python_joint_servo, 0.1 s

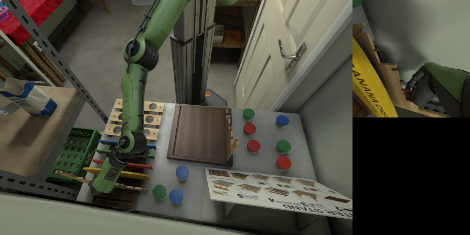R joints 0 60 44 -48 29, 235 -829 125, -59 -51 -63, 65 -76 0, 1, tips 15 38 124, 25 53 126, 6 54 125, -10 37 59. Torso joints 802. Base. Camera 536 -678 741, -42 31 -85, 67 74 -6
arm.servo_j([-0.003, 1.042, 0.765, -0.839, 0.506])
arm.gripper.move(0.001)
arm.move_thumb(0.015, 0.038, 0.124)
arm.move_index(0.025, 0.053, 0.126)
arm.move_middle(0.006, 0.054, 0.125)
arm.move_ring(-0.010, 0.037, 0.059)
torso.move(0.802)
base.move(0.000, 0.000, 0.000)

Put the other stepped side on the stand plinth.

arm.servo_j([-0.037, 1.063, 0.835, -0.905, 0.513])
arm.gripper.move(0.000)
arm.move_thumb(0.017, 0.056, 0.118)
arm.move_index(0.022, 0.044, 0.122)
arm.move_middle(0.005, 0.048, 0.122)
